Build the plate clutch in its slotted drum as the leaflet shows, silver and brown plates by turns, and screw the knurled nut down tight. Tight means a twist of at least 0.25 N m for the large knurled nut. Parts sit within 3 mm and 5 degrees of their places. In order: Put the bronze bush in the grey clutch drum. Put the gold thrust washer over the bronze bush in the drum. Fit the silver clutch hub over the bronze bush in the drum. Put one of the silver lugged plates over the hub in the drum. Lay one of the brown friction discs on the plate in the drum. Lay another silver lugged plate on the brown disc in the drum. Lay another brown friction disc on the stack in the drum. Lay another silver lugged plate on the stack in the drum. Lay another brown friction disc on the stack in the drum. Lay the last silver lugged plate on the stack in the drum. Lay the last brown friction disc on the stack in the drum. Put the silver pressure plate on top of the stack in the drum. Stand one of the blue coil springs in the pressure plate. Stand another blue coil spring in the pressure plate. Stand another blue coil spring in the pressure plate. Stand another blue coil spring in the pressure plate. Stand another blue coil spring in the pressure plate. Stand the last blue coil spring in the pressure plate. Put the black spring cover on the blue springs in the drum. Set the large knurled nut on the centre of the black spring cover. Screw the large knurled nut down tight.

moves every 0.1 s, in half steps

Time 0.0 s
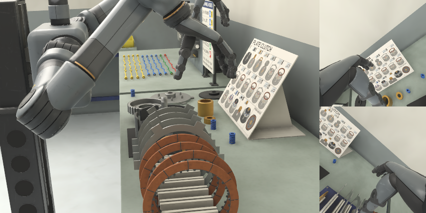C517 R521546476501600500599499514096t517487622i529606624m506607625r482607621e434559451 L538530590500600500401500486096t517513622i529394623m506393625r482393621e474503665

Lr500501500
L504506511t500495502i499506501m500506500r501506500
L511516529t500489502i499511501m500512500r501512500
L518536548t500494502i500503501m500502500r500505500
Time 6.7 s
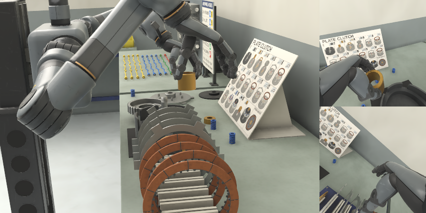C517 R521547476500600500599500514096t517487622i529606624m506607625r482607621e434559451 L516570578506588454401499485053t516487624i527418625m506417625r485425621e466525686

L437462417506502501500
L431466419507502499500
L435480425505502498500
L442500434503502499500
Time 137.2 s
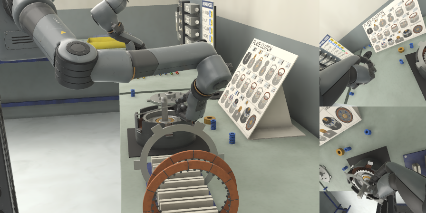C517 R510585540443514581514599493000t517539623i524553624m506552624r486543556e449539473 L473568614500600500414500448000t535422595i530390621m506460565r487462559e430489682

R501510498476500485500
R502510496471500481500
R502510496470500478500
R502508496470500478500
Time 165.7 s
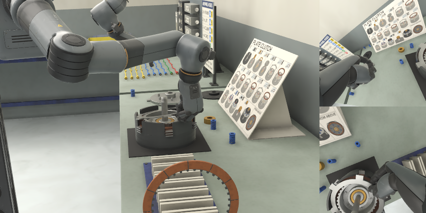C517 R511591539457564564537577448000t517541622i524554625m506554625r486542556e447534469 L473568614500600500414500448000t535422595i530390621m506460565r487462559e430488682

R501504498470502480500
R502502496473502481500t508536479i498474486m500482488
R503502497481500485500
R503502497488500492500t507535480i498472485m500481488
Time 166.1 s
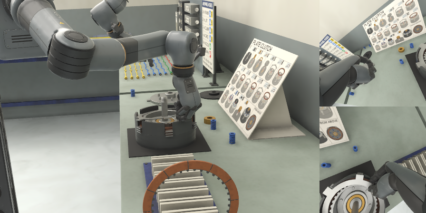C517 R511591539466578553545563437000t517541622i524555626m506555626r486542556e447532469 L473568614500600500414500448000t535422595i530390621m506460565r487462559e430488682

hold
hold
R504502491t506527487i498478490m500485491
R508502488496500498500t502510496i499492497m500495497
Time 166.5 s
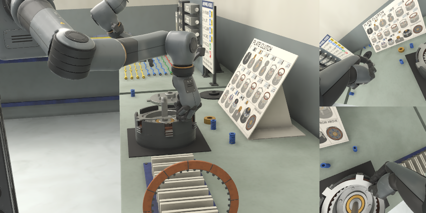C517 R511592539466578552545563437000t517541622i524556626m506555626r486542556e448532469 L473568614500600500414500448000t535422595i530390621m506460565r487462559e430488682

R509502484t500499500i500501500m500501500
R513500482i500501500m500501500
R519494473t500501499i500502500m500502500
R521488468t500498500i500504500m500503500
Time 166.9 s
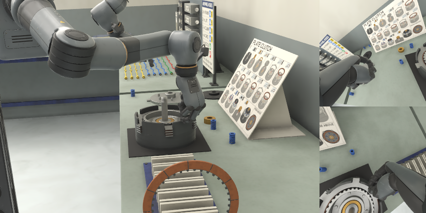C517 R515591535466579551546561435001t517539622i524557626m506556626r486542556e448531468 L473568614500600500414500448000t535422595i530390621m506460565r487462559e430488682

R521472468t500494500i501507499m500506499r500499503
R518456464t500490501i501509499m500509499r500498506
R510452443i501506499m500507499r500498506
R499456419500502500500r500499506
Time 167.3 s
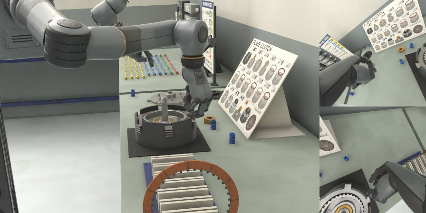C517 R518583526467579551546561435017t517531623i525565625m506565625r487540562e446526465 L473568614500600500414500448000t535422595i530390621m506460565r487462559e430488682

R491460404495506498500m500501500r500500504
R486464399485508493500r500500503
R483468400479512493500
R483470402477514492500
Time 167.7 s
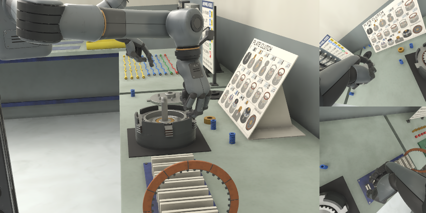C517 R515575504473585546544553427020t517529623i525566624m506566625r487540566e436512457 L473568614500600500414500448000t535422595i530390621m506460565r487462559e430488682

R484470403477516492500
R484468403475516491500
R485468401475516491500
R488470400475518491500
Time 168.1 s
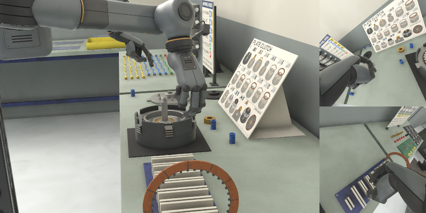C517 R512569483484593533538536415020t517529623i525566624m506566625r487540566e426504453 L473568614500600500414500448000t535422595i530390621m506460565r487462559e430488682

R491472399477518492500
R491474397477518492500
R491476397479518493500
R491480397480518495500e477502496
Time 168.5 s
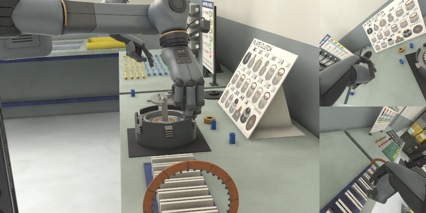C517 R511563460494598519527520406020t517529623i525566624m506566625r487540566e417507452 L473568614500600500414500448000t535422595i530390621m506460565r487462559e430488682

R492484396482518496500e484494497
R494488396483516494500
R494494396485514495500
R495498395486514498500
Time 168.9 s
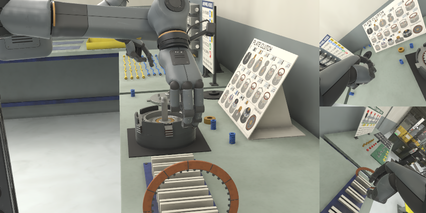C517 R509560437498600507516508402020t517529623i525566624m506566625r487540566e414507451 L473568614500600500414500448000t535422595i530390621m506460565r487462559e430488682

R495504395487512499500e497494501
R496510402490510498500e502494501
R496520421e506500501
R498526446496502498500e506504501
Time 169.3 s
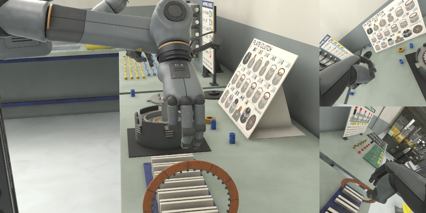C517 R508563415499600501509501400020t517529623i525566624m506566625r487540566e415507451 L473568614500600500414500448000t535422595i530390621m506460565r487462559e430487682

R501518474
hold
hold
R499500502
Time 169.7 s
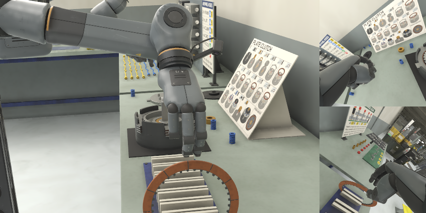C517 R508564413500600500509500400020t517529623i525566624m506566625r487540566e415507451 L473568614500600500414500448000t535422595i530390621m506460565r487462559e431487682

hold
hold
hold
R500520500e497516501
R501538498498500499500e502518501
